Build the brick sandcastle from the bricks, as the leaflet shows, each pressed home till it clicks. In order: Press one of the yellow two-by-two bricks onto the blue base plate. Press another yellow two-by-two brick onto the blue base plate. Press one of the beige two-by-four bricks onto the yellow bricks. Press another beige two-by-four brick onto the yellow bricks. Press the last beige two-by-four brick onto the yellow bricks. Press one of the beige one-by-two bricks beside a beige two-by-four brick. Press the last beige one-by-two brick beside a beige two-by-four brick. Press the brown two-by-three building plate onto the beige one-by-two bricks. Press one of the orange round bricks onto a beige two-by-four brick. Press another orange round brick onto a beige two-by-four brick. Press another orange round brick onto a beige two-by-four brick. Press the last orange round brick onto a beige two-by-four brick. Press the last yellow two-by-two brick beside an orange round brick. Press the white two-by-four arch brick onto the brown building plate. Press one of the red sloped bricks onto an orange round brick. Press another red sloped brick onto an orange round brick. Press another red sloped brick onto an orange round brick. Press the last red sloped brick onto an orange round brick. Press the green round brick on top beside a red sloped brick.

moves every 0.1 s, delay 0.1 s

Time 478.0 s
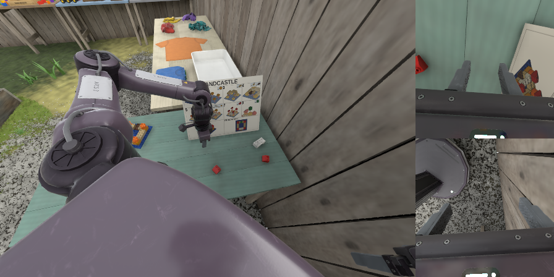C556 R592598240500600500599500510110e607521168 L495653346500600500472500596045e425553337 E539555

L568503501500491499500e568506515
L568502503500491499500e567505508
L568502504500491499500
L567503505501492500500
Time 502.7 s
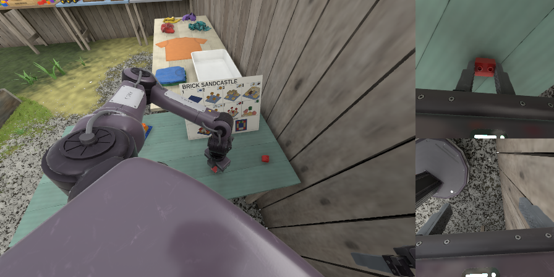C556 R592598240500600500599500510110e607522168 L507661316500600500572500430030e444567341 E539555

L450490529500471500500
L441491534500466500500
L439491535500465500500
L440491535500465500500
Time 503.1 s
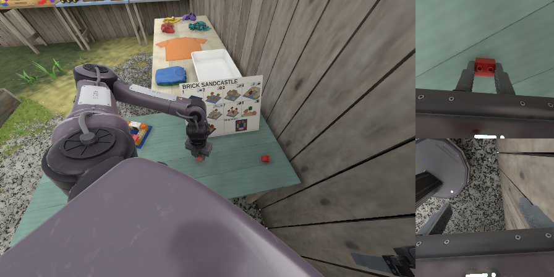C556 R592597240500600500599500510110e608522168 L485656329500600500595500469030e421560334 E539555

L440492535500464500500
L440493535501464500500
L440493535501465501500
L441493535500465501500e480491475
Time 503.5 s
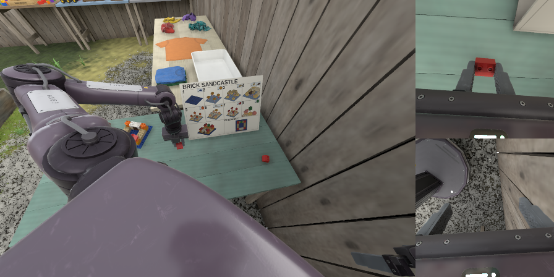C556 R592597240500600500599500510110e608522168 L459653344500600500597500524030e400552317 E539555

L441494535500465500500e484496479
L441494534500465500500
L440495534500465501500
L440496534500464501500
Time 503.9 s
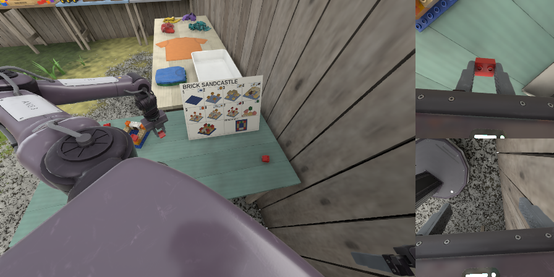C556 R592597240500600500599500510110e608521168 L432651360501600499571500571030e393549307 E539555

L441495535501464501500
L448497531501469501500
L460500522501477500500
L475501513501485500500
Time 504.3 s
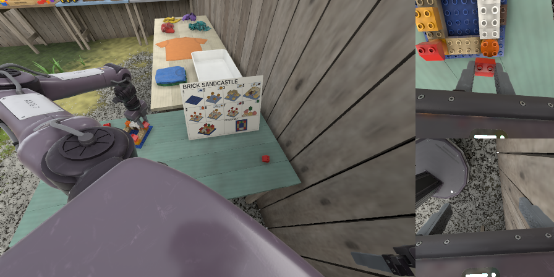C556 R593597240500600500599500510110e608521168 L408650374500600500528500596030e394549308 E539555

L490500505
L499499500500499501500
L501499499
hold
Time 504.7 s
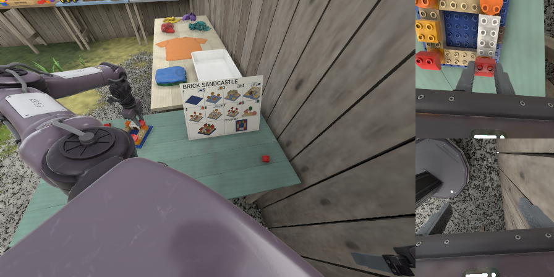C556 R593598240500600500599500510110e608522168 L404650377500600500519500598030e395549310 E539555

hold
L501501499
L501504499
L501504499
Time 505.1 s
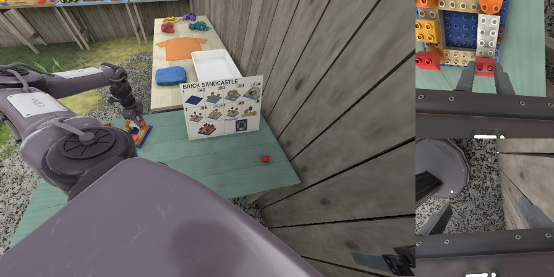C556 R593597240500600500599500510110e608522168 L404651377500600500519500598030e396549310 E539555

L501504499
L500505499
L500507499
L500509499
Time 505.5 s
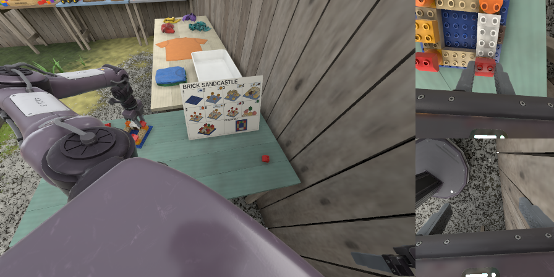C556 R592598240500600500599500510110e608522169 L404652377500600500519500598030e396550312 E539555

L500508499
L500504499
L500501499
hold
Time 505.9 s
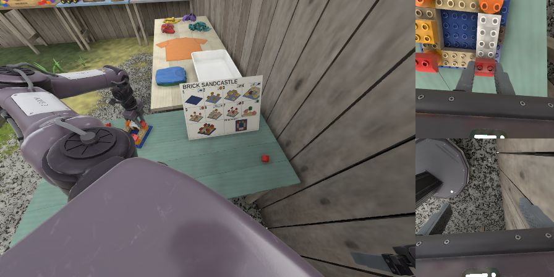C556 R592598240500600500599500510110e608521169 L404653377500600500519500598030e396550312 E539555

L500500499
hold
hold
L500500499500500500515
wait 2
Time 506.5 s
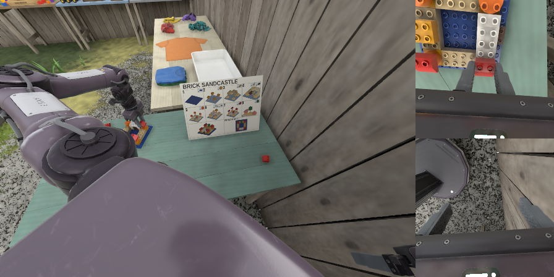C556 R592597240500600500599500510110e608521168 L404653377500600500519500598030e396550311 E539555

hold
hold
L500499498
L500492498
